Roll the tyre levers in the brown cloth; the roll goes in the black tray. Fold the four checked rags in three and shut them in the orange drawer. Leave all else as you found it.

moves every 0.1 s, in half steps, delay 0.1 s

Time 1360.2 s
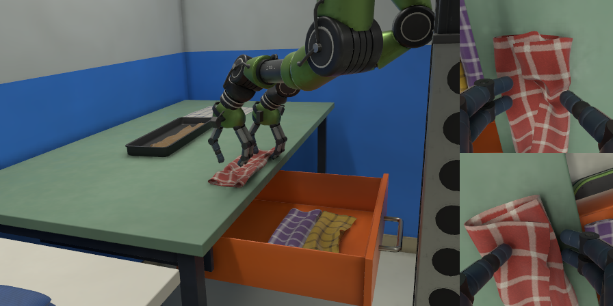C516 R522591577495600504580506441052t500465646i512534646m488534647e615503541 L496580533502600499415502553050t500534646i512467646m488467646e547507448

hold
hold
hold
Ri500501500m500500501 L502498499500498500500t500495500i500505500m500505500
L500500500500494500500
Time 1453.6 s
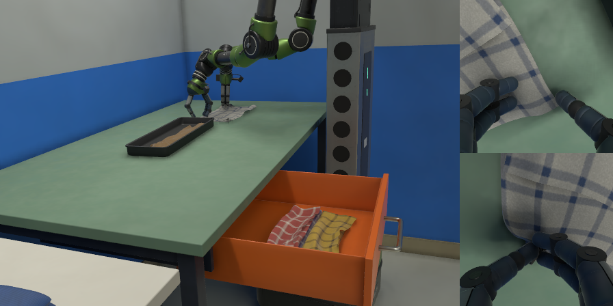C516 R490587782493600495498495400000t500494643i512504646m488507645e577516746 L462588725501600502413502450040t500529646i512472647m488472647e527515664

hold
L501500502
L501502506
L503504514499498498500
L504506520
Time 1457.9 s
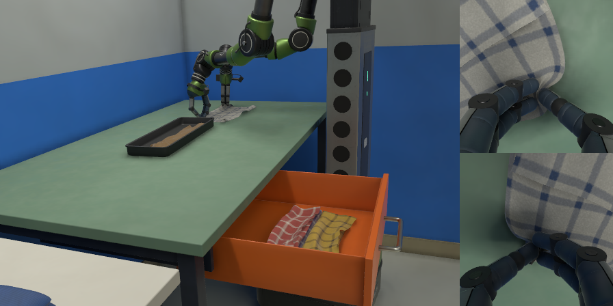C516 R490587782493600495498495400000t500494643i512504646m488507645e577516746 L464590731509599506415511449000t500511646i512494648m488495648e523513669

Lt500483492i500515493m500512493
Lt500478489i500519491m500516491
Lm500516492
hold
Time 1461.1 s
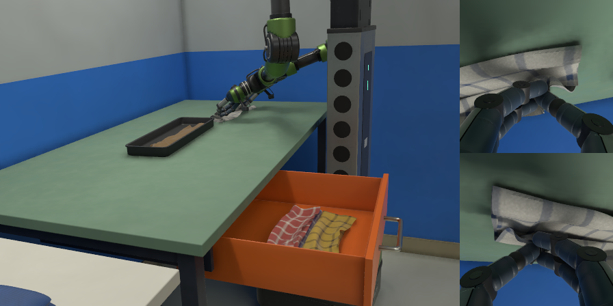C516 R512587771428569513490508401000t500495643i512505646m488507645e627512738 L486587721440569542429479433000t500508644i512503644m488495647e542517631

L500500500
R500500500
hold
L500500500
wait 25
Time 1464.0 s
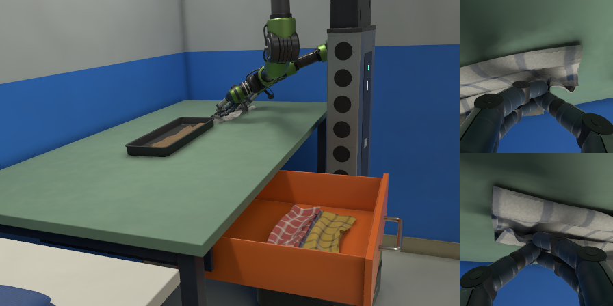C516 R512587771428569513490508401000t500495643i512505646m488507645e627512738 L486587721440569542429479433000t500508644i512503644m488495647e542517632

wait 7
R505500497 L504500495
R510502497499500498500 L508500493
R514502497 L511502491499500498500
R516502496 L513502491
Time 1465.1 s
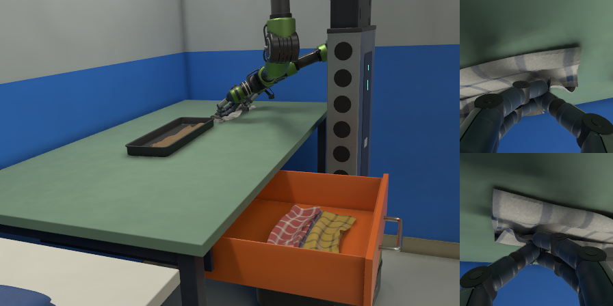C516 R512587771429569513490508401000t500495643i512505646m488507645e627512738 L487587720440569542429479433000t500508644i512503644m488495647e542517631

R512502498499500498500
L505500497499500498500
hold
hold
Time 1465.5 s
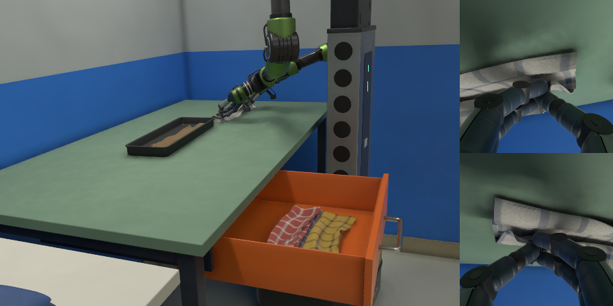C516 R514588771429570512491508401000t500495643i512505646m488507645e629511738 L488587719441569541429479433000t500508644i512503644m488495647e542517630

hold
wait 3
R505498497t500514493i500487494m500490496 L506498494t500484491i500508495m500515492
R513498495500498496500t500503497i500497497m500499498 L511498491498500497500t500494496i500497499m500504496
R522496495499498494500t500490501i500510500m500509501 L517498486499500494500t500508500i500485501m500491499
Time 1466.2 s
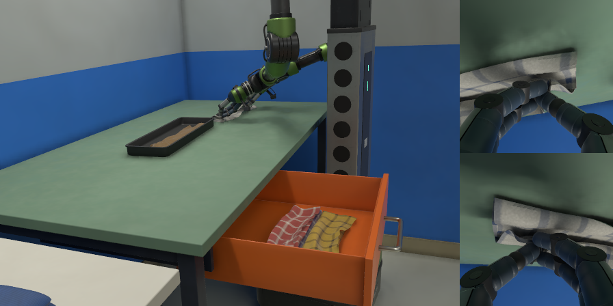C516 R515587771429570512491508401000t500495643i512505646m488507645e629511738 L489587719441570541429480433000t500507644i512502644m488495647e542517630

R528494493497498490500t500485502i500514500m500513501 L523496483497502490500t500514502i500479502m500486500
R531490494495500487500t500484503i500515501m500513502 L526490481495502487500t500515503m500485501
R529484495493500483500t500491502i500508501m500507502 L524484482493502483500t500508502m500491501
R523476496494500481500t500497501m500502501 L520476487490500483500t500503500
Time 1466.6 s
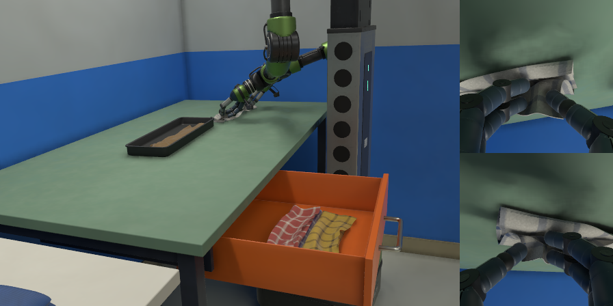C516 R520586770435575510492506401024t500479645i512520647m488520647e632510737 L493586716447575540427483434023t500521646i512482646m488480647e542516626

R514470497494498481500 L513470491489500481500
R510466497495498478500 L507466496488500482500
R505464497495498478500 L505464497489500481500
R503462498495500478500 L504462500489500481500
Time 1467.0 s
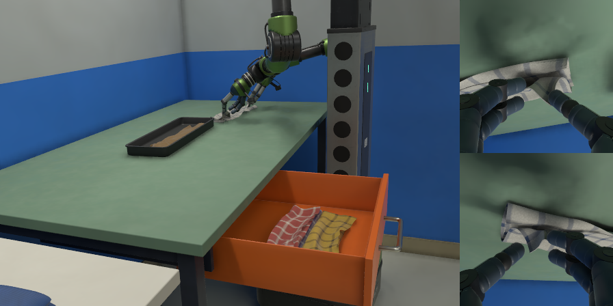C516 R522582770442581507493504400024t500478646i512520647m488520647e633509736 L495582715454581535426486435024t500522645i512480646m488480647e543516624

R503464498495500478500 L504462500489502481500
R503468496495500482500 L503468498489502483500
R503476496497498486500 L503474498491502487500
R503484496497498490500
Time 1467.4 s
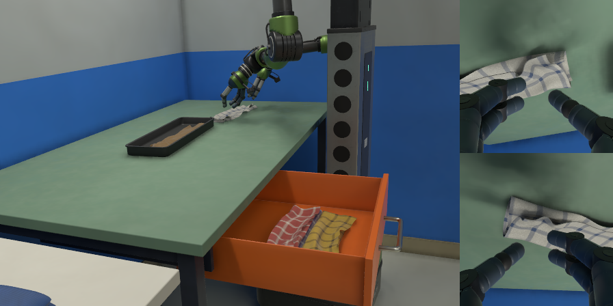C516 R522577769452588505493502400024t500478646i512520647m488520647e632510736 L495577715463588530424490436024t500522645i512480646m488480647e544516625

L502492499498500497500
hold
hold
hold
R500500500502498499500t500497500i500504500m500504500 L500500500498502501500t500504500i500495500m500496500
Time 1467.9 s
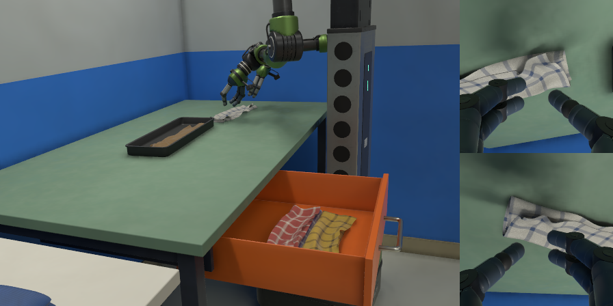C516 R523575769455589504494501400024t500478646i512520647m488520647e631510736 L496575715465589529423491436024t500522645i512480646m488480647e544516626

R498500501503494498500t500488500i500512500m500512500 L498500501496506500500t500512500i500487500m500487500
R497502502506488494500t500485500i500515500m500515500 L498502501491512500500t500515500i500485500m500485500
R497504502509482491500 L497504502488518500500t500511500
R496506505512474489500 L495506503484524500500i500494500
